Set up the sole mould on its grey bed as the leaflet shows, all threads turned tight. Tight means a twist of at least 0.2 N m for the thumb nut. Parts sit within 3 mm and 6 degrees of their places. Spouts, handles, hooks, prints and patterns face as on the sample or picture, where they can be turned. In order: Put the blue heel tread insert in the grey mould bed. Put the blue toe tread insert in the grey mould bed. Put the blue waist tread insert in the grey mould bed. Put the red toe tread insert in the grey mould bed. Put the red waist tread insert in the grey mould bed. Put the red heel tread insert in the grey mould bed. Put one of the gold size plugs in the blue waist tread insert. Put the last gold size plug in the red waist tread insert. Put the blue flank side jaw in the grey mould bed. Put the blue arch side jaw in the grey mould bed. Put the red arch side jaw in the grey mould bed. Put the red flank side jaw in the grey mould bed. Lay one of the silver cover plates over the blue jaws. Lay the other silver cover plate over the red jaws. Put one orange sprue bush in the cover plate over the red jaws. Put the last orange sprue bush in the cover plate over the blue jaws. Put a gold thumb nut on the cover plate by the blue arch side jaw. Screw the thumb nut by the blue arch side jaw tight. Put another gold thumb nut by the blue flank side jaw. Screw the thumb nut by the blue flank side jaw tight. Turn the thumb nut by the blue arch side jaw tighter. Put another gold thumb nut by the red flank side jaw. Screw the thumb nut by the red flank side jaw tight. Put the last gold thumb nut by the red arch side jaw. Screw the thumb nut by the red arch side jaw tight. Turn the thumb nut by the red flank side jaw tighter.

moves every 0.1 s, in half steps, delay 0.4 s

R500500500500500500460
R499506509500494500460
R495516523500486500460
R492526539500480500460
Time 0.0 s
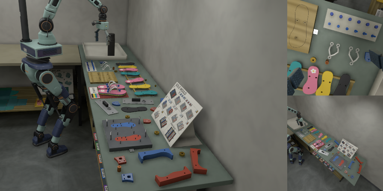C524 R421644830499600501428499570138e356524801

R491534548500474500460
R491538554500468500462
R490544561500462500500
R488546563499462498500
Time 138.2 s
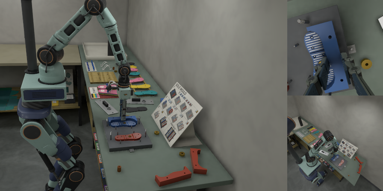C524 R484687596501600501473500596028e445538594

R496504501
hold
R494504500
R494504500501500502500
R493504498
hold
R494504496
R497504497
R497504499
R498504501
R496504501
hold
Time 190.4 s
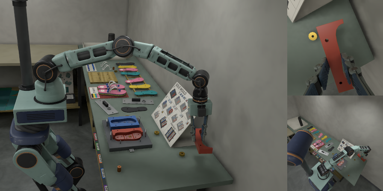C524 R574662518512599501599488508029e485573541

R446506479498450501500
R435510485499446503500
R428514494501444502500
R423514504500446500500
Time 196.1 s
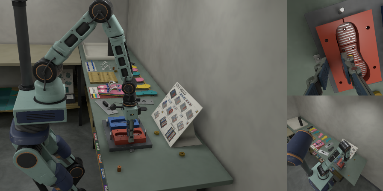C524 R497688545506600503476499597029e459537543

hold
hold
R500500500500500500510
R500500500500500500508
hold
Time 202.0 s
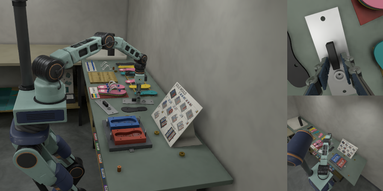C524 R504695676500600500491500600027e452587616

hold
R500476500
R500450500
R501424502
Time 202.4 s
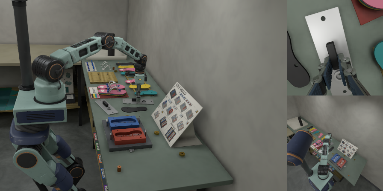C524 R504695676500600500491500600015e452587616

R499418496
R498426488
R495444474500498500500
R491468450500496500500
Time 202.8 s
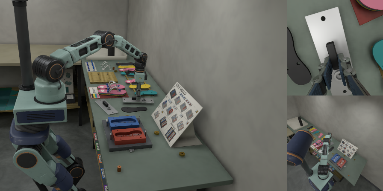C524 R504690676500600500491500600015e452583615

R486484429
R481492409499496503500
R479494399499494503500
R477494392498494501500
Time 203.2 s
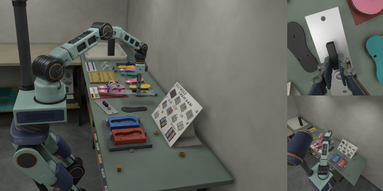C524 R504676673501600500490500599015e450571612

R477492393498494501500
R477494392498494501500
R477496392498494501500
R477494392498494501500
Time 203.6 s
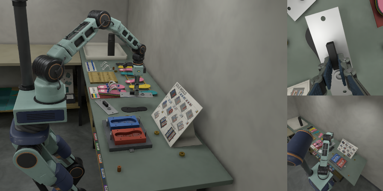C524 R500674654500600501486499599015e448555603

R477494393498496501500
R477496392498496501500
R477496393498494501500
R479494397498494501500
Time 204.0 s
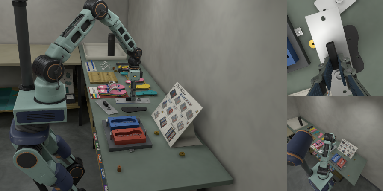C524 R495674631501600501482499598015e445542591

R480496407499496503500
R484500425499496503500
R487504439498496501500
R491510463
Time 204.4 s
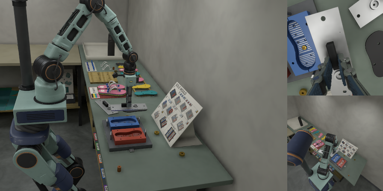C524 R490673607502600501478500597015e443533579

R495516479
R497510492
R499502498
hold
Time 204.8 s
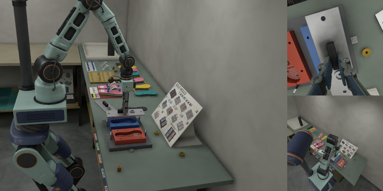C524 R486673590501600501474500597015e442530570

hold
R500496500
R499496498
R497498497
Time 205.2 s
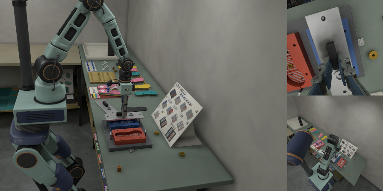C524 R485676587501600500474500597015e444530570

R497502497
R499506498
R500508500
R500508500
R500506500500498500500
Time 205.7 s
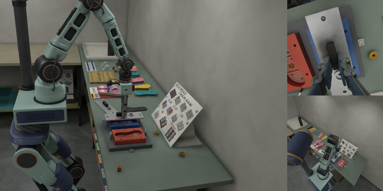C524 R485676587501600500474500597015e444530569

R500506500
R500508500
R498508501
R498508501
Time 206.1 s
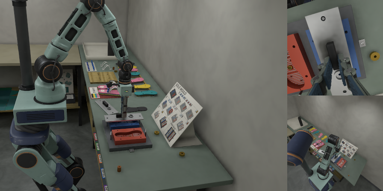C524 R485678587501600500474500597015e445531570

R500508500
R500508500
R500506500
R499506498
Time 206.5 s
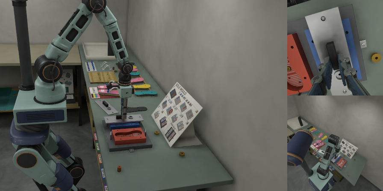C524 R485680587501600500473500596015e447533571

R499508498
R500498500
hold
hold
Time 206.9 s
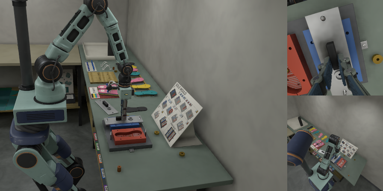C524 R485682587501600500473500596015e448534572

hold
hold
hold
R500500500500500500510
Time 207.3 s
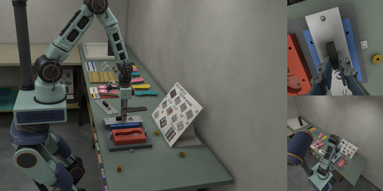C524 R485682587501600500473500596015e448534571

R499500498500500500508
hold
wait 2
R500482500
R499460503500502500506
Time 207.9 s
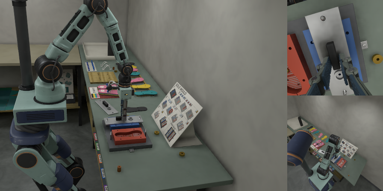C524 R485683587501600500473500596023e449534571

R495456510500506500500
R488466521500512500500
R481482536500522500500
R474496552500530500500
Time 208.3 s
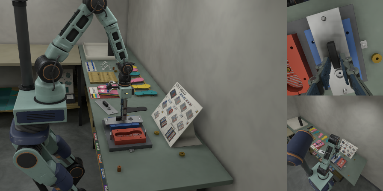C524 R485680587501600500474500596023e447533571

R468504564500538500500
R463510575500544500500
R459516582500546500500
R457520583501548502500
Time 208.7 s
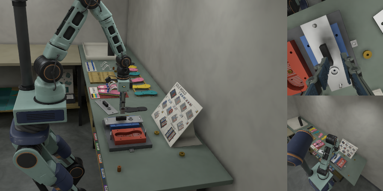C524 R482674593501600500486500599029e440529571

R456518585503550501500
R457518583502550499500
R456518581502548499500
R456518585502550499500
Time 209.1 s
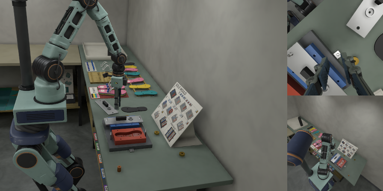C524 R473676609501600499519501598029e435531583

R459518582502548499500
R461516575502544499500
R464516568503540501500
R471514557503534501500
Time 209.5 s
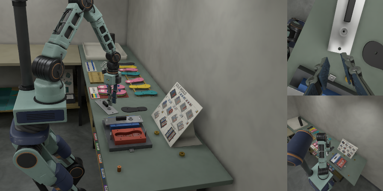C524 R464680627500600499554500584029e427536596

R480516541502524499500
R487518528502516499500
R492514513
hold
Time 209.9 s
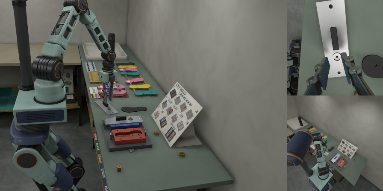C524 R455684643500600500578501563029e419543607

R500500500500500500500
hold
hold
R500512500
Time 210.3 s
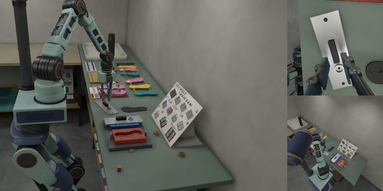C524 R453687648500600500584500554029e416547612

R499526498
R500530500500502500500
R502528499
R500522500
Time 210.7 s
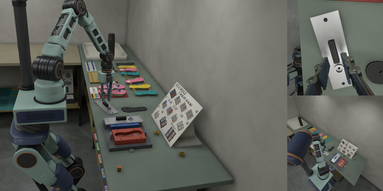C524 R453687648500600500584500554029e416547612

R500516500
R500508500
hold
hold
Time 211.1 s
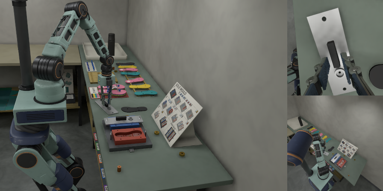C524 R453693648500600500584500554029e417550614

R500500500500500500471
hold
hold
hold
hold
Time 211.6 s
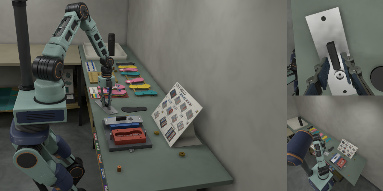C524 R453695648500600500584500554029e418552615

hold
hold
hold
R499478498
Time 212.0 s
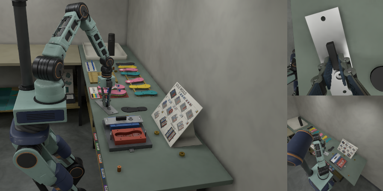C524 R453695648500600500584500554015e418552615

R501456496500498500500
R509446482502492499500
R517450464500486500500
R527454444500478500500
R532456427500472500500
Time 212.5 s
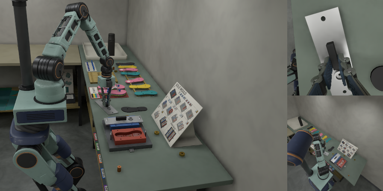C524 R453694648500600500584500554015e418551615

R534458416498470501500
R538458415498468501500
R537458413498466501500
R540458410498466501500
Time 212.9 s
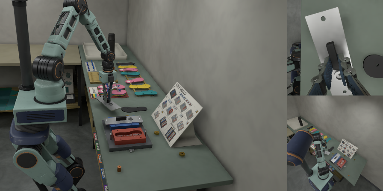C524 R456683641500600500578500562015e419542606

R540470408498466501500
R540484408499464498500
R540492408499464498500
R540496408498466501500
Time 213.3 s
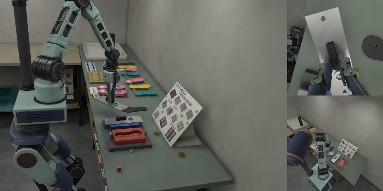C524 R464675622500600500560500580015e424532592

R541498405498464501500
R541498405498464501500
R539498406498464501500
R541498407499464498500
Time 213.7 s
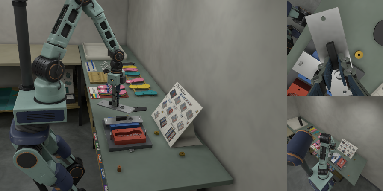C524 R473671602501600501537499593015e430527579

R540498408499464498500
R538496408500466500500
R535496420498470501500
R529500432497474499500
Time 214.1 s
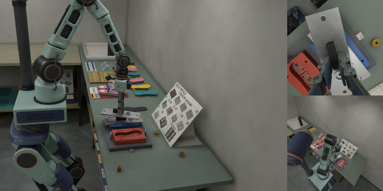C524 R482671581500600500510499599015e437526568

R521510450499480498500
R513518466500486500500
R509520482
R502518495
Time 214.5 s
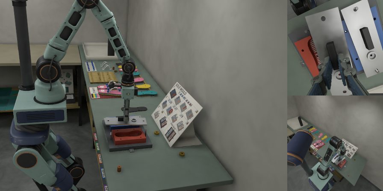C524 R490671562500600501485499599015e443527557

R500510500
hold
hold
hold
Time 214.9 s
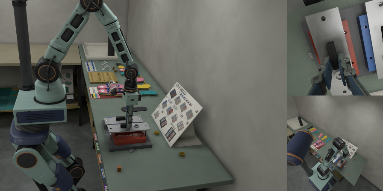C524 R494675554500600501474499597015e448529552

hold
R501498502
R501502502
R501506502
R500508500502498499500
R500508500
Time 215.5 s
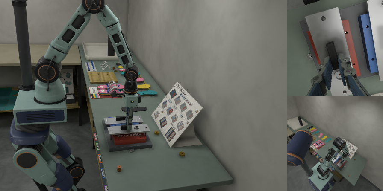C524 R494676554500600501474499597015e450530553

R498508501500500500500
R500508500
R500506500
R500506500
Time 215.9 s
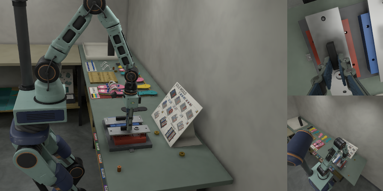C524 R494678554501600501474499596015e451531553

R500508500
R500508500
R499508498
R499508498
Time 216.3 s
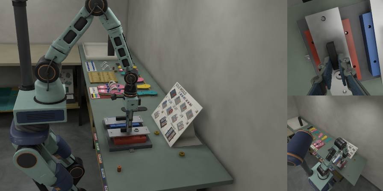C524 R494680554501600501474499596015e453533553

R500508500
R500498500
hold
hold
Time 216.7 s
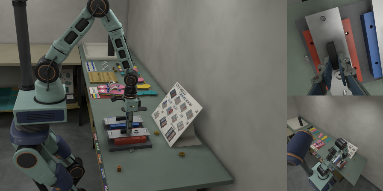C524 R494682555501600501474499596015e455534553

hold
hold
hold
R500500500500500500510
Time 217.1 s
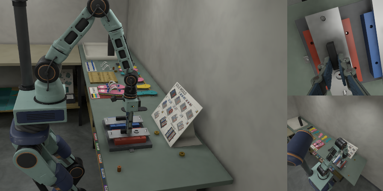C524 R494682554501600501474499596015e455534553

R500500500500500500508
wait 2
R500490500
R499468498
R498456494500502500508
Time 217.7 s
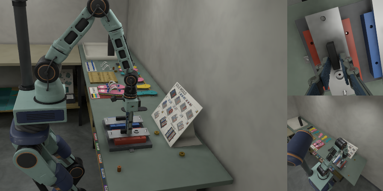C524 R494682554501600501474499596023e455534553

R497460484500508500500
R496476470500514500500
R496490453501520502500
R494498441501526502500
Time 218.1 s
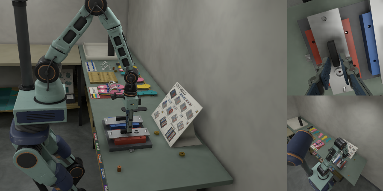C524 R494678554501600501474499596023e452532553

R492500429498532501500
R489500421498534501500
R490500417500536500500
R491500414500538500500
